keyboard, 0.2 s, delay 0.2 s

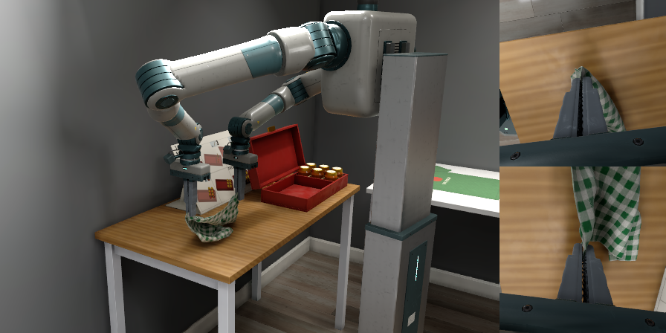R -31 578 1690, -1 100 1, -78 -1 62, 3. L -185 559 1472, 0 100 0, -84 0 54, 2. Base. Camera 700, 0 26 96, 100 -1 0

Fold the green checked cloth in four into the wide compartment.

R> a14 r40 w13 q1 z2 L> a13 r35 w9 x2
